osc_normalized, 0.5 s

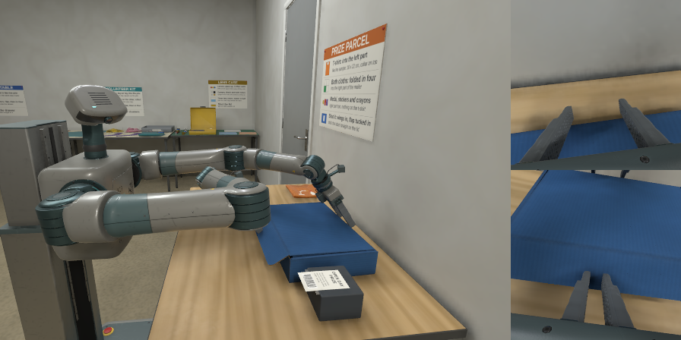R 569 29 831, 67 3 -74, 5 -100 0, 21. L 915 46 841, 58 3 -82, 5 -100 0, 79. Base. Camera 437 -907 1302, 12 96 -26, 99 -12 1

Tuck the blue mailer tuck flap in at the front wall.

[0.014, -0.003, -0.045, 0.000, 0.000, 0.000, 0.68, -0.003, 0.000, -0.003, 0.000, 0.000, 0.000, -0.24, 0.000, 0.000, 0.000]
